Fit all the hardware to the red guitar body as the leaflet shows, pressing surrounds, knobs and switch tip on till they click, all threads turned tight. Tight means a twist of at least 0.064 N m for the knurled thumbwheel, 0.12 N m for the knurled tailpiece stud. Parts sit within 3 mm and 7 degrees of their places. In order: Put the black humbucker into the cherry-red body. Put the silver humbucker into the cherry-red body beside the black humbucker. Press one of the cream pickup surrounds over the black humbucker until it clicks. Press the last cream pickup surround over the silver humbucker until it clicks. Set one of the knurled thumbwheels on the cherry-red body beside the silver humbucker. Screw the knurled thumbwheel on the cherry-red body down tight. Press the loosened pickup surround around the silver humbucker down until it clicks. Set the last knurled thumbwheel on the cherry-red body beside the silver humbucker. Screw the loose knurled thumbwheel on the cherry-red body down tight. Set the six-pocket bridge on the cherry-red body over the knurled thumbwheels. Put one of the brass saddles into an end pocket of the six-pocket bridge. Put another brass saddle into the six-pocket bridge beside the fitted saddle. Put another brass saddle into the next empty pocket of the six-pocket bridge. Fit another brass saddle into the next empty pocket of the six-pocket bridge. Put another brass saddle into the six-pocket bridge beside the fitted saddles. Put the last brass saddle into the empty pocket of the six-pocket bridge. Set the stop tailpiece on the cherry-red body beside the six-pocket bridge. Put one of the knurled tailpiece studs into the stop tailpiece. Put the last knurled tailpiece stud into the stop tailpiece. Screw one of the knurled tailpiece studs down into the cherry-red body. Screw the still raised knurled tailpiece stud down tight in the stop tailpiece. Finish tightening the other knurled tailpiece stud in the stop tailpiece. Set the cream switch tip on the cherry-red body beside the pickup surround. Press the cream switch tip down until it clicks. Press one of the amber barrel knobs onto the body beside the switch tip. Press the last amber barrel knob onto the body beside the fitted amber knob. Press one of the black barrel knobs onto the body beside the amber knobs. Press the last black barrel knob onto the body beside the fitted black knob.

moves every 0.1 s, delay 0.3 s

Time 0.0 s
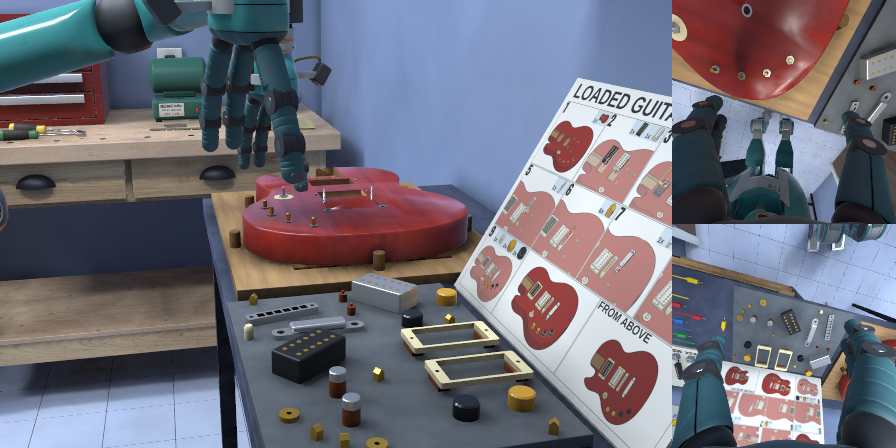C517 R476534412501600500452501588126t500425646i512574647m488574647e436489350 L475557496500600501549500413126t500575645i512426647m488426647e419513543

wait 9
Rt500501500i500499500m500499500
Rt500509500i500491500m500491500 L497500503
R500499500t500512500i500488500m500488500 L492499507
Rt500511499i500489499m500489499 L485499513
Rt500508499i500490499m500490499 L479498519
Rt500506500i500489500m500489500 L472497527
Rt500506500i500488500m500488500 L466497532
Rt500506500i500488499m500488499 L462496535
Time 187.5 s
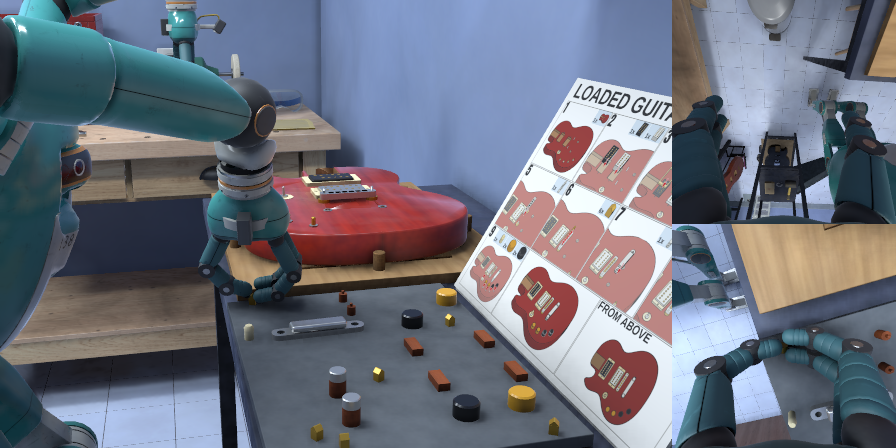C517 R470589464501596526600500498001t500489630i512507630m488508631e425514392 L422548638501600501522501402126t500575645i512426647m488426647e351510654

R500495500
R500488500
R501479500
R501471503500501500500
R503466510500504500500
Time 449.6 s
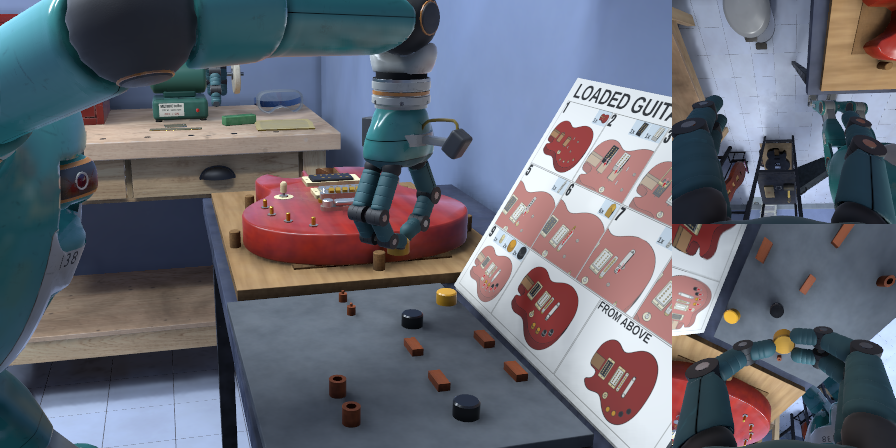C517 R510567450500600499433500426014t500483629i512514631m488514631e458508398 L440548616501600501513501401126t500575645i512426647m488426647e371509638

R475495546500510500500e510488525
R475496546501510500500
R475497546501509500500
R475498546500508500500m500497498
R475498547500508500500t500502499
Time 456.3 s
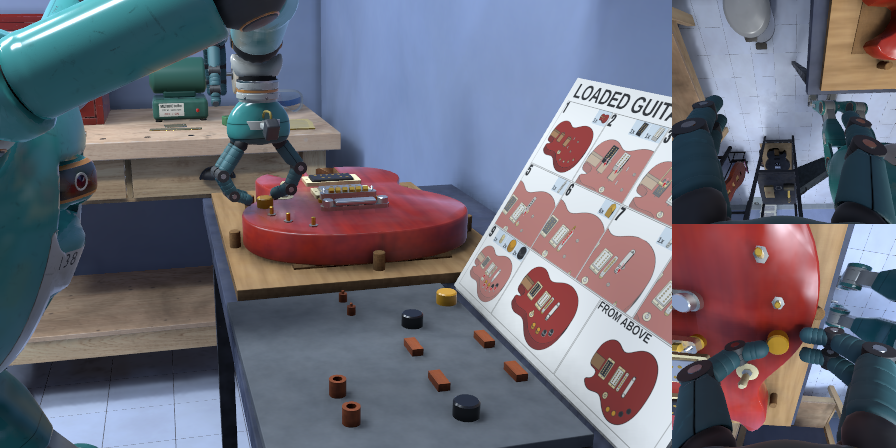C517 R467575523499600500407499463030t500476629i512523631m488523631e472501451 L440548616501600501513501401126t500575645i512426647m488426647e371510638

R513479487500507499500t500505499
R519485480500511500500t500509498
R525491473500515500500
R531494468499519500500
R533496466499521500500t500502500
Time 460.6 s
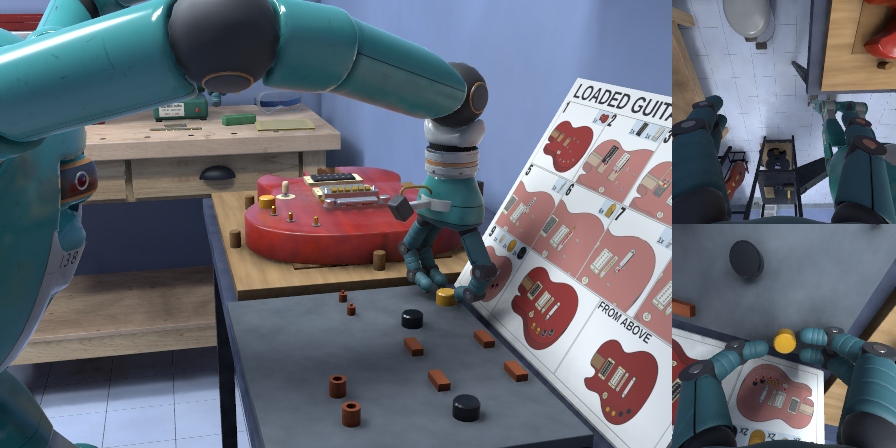C517 R527588463500600500445500583031t500476630i512523631m488523631e471512419 L440548616501600501513501401126t500575645i512426647m488426647e371509638

Rt500503500i500494500m500494500
Rt500503499i500494499m500494499
Rt500504499i500494499m500494499
Rt500501499i500498499m500498499
Rt500505497i500496497m500496497
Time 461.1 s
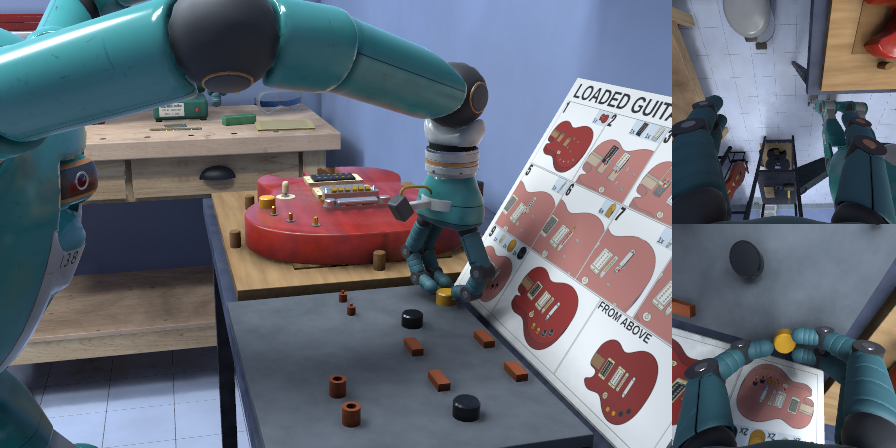C517 R527588463500600500445500583016t500481630i512515631m488514631e471512419 L440548616501600501513501401126t500575645i512426647m488426647e371509638

Rt500508495i500493496m500493496
Rt500510494i500492495m500492495
hold
hold
R500494500
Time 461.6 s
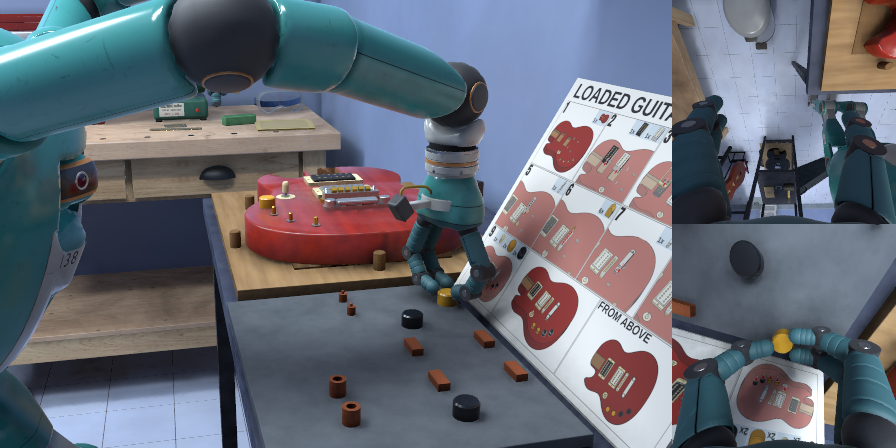C517 R527588463500600500445500583014t500481630i512513631m488513631e471512419 L440548616501600501513501401126t500575645i512426647m488426647e371509638

R500487500
R499477502
R497470504500499500500
R490470509500494500500
R483474516500489500500
R475478523500484501500
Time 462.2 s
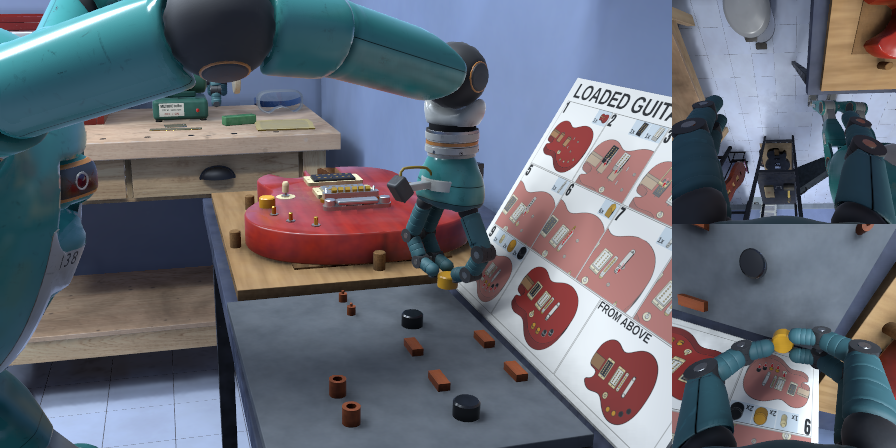C517 R527581464500600500445500583014t500481630i512513631m488513631e470510418 L440548616501600501513501401126t500575645i512426647m488426647e371509638

R469480529500479501500
R466481532500474501500
R466483533500472501500e497487508
R466486532500471501500e498488510
R466489532500471501500e499490511
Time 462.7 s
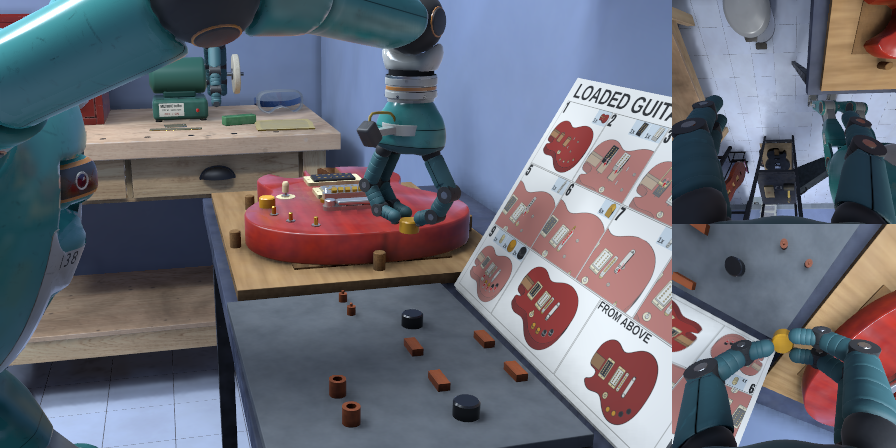C517 R514568475500600500423500564014t500481630i512513631m488513631e467502418 L440548616501600501513501401126t500575645i512426647m488426647e371509638

R467493531500471501500
R468495531501471501500
R467499531501472501500
R466501532500472500500
R465503533500473500500
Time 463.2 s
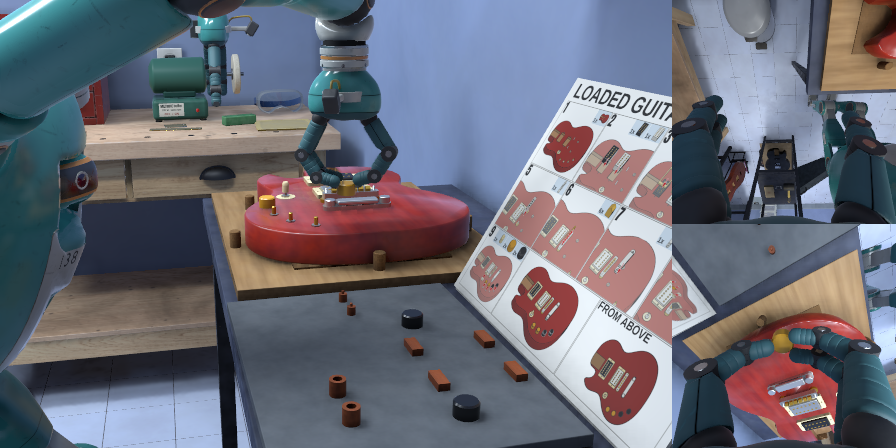C517 R495562492500600500401500514014t500481630i512513631m488513631e467496424 L440548616501600501513501401126t500575645i512426647m488426647e371509638

R466505532500475501500
R471509527500480501500
R477513521500485501500e503501520
R486516513501491500500
R493516506
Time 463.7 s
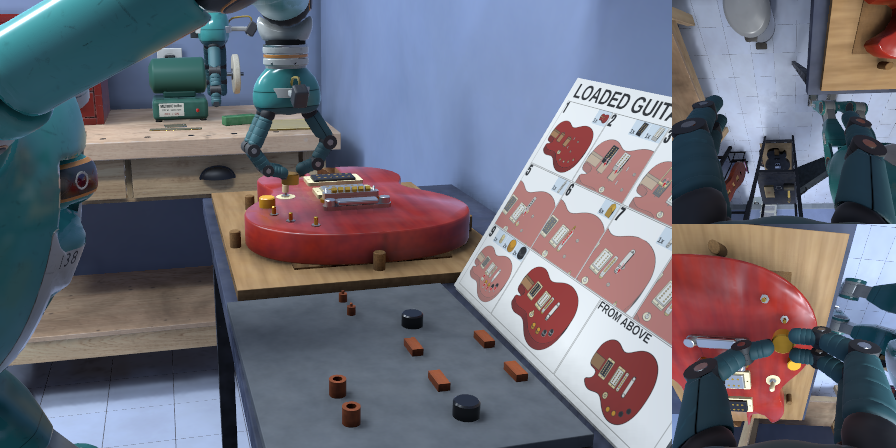C517 R477563509500600500407500464014t500481630i512513631m488513631e469496435 L440548616501600501513501401126t500575645i512426647m488426647e371509638

R498512502
R500507500500500501500
R500503500
R500501500
hold
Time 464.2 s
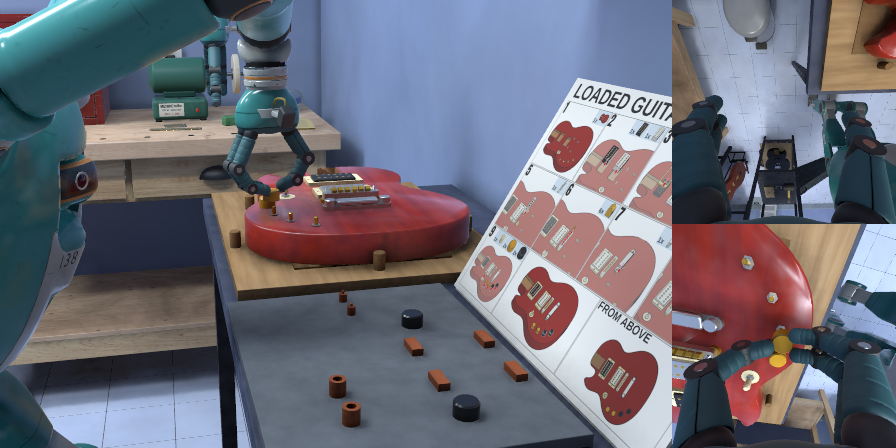C517 R471570514500600500411500454014t500481630i512513631m488513631e470498441 L440548616501600501513501401126t500575645i512426647m488426647e371510638

hold
R502501500
R503502500
R502502500
R501502500
R501502500
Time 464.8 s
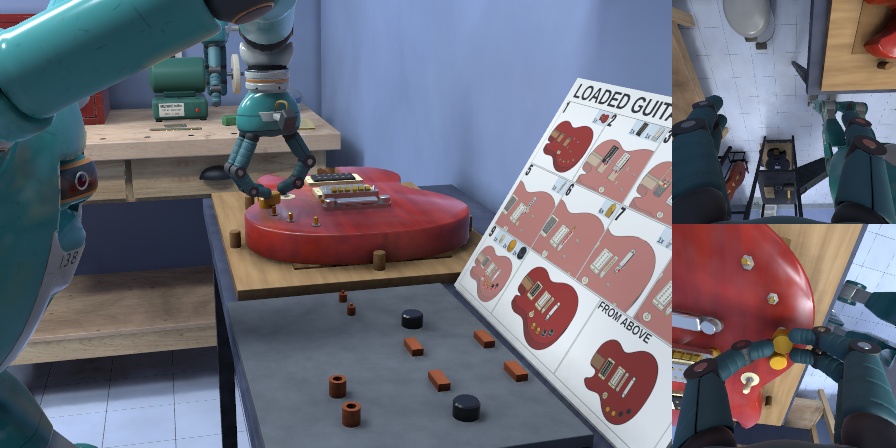C517 R472571514500600500411500454014t500481630i512513631m488513631e471498441 L440548616501600501513501401126t500575645i512426647m488426647e371509638

hold
R500501500
hold
hold
hold
R500502500t500516489i500488493m500487493
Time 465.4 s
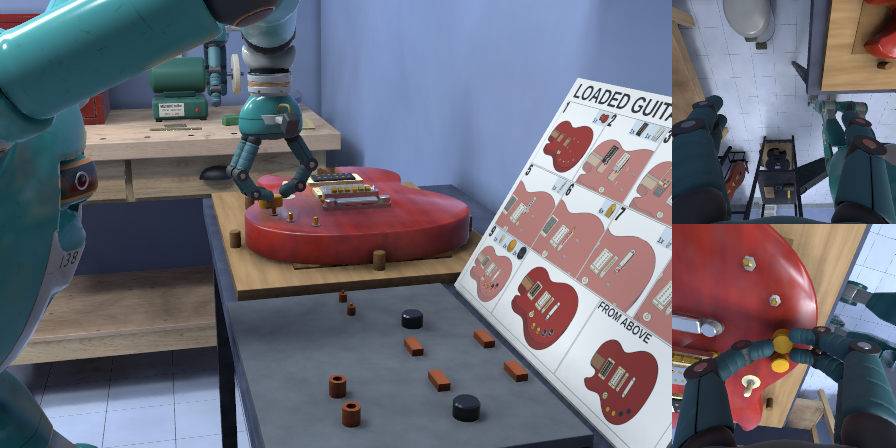C517 R472572514500600500411500454014t500481630i512513631m488513631e471499442 L440548616501600501513501401126t500575645i512426647m488426647e371509638

R500504500t500523482i500481488m500481488
R499508500t500524481i500480487m500480487
R499510500t500525482i500479487m500478486
R500512500t500524483i500478486m500476484
R500513500
R500515500i500477485m500476484
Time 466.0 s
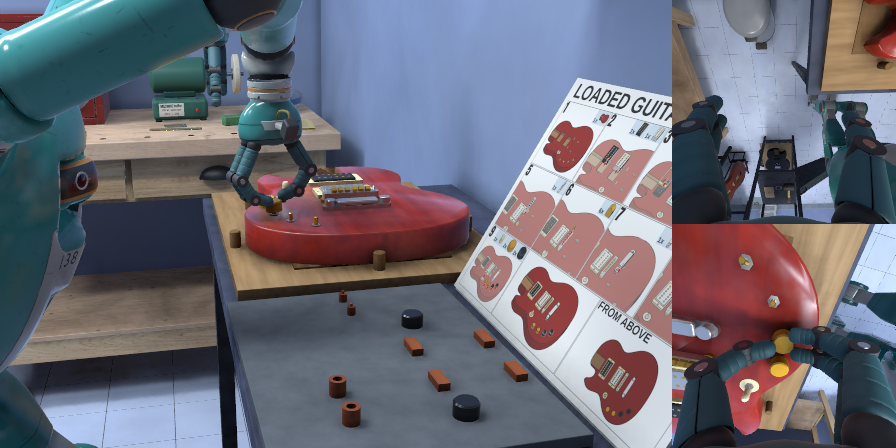C517 R472575514500600500411500454013t500483628i512513631m488513632e472500442 L440548616501600501513501401126t500575645i512426647m488426647e371509638

R500516500
R500516501
R500515501
R500509501
R500503501
